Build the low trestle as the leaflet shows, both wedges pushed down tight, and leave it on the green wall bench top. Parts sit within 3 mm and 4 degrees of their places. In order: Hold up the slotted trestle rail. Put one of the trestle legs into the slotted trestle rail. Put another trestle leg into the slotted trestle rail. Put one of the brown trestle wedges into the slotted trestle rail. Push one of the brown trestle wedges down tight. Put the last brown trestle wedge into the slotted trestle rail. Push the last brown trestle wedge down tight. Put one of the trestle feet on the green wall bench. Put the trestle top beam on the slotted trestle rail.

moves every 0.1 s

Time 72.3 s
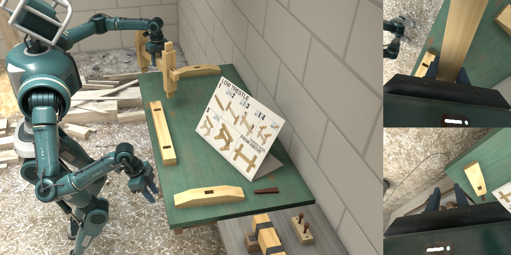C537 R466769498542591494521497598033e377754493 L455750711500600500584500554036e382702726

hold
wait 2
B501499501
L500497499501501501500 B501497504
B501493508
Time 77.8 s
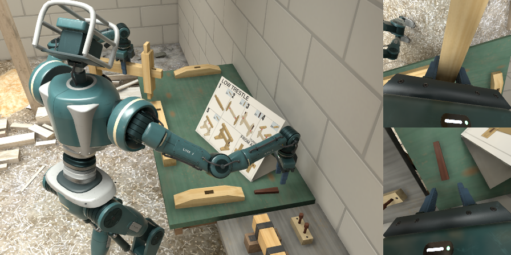C537 R589787538500600500487500599050e521739507 L416750693500600500530500595036e351702657

R495539495
R497534496
R498525498
R499517499
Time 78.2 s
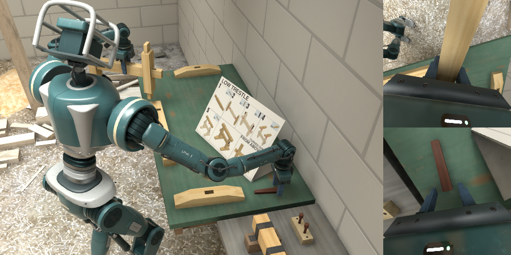C537 R588801537500600500488500599050e519743507 L416750693500600500530500595036e351702657

R500512499
R500507500
hold
hold
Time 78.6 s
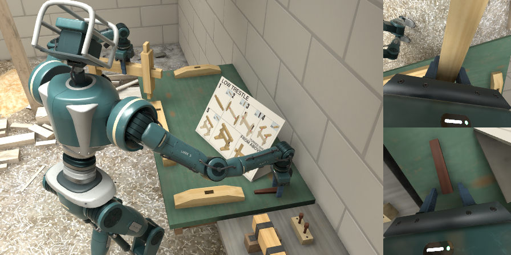C537 R588802537501600500488500599050e519743508 L416750693500600500530500595036e351702657

R500503499500500501460
R500500499500500501460
R500500500500500500460
R500500499500500500460
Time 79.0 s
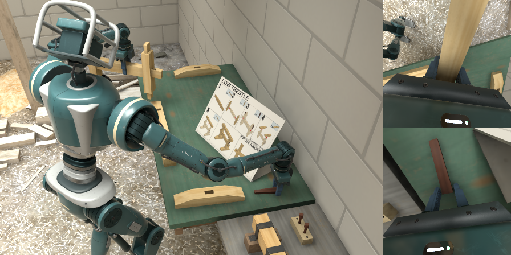C537 R588802537500600499488501599028e519743508 L416750693500600500530500595036e351702657

R500500499501500500467
hold
R500500500500500500500
hold
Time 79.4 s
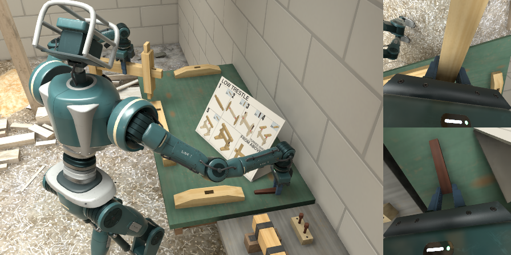C537 R588802537500600500488500599024e519743507 L416750693500600500530500595036e351702657

hold
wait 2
R500487500
R499473499500500499500
R494461494501500496500
